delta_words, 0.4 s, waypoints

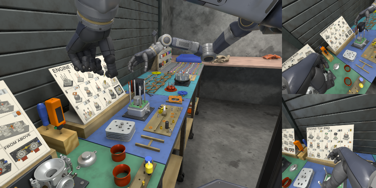R -34 197 861, -29 71 -65, -91 0 40, 75, tips 6 -3 123, 21 85 127, 4 88 125, -13 80 122, -28 114 95. L -89 102 364, 12 98 13, 72 0 -70, 8, tips 17 -31 106, 18 -63 107, 7 -44 74, -10 -40 66, -22 -39 59. Base. Camera 457, -1 37 93, 100 4 0

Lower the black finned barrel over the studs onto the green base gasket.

R left 5 down 53 away 140 tipaway 21 cw 2 tipright 8 open 16t509496502i500515499m500512500r501521499l500486510 L right 1 tipaway 0 close 1t500500500i500501500m500500499r500500500l500500499 B500500500
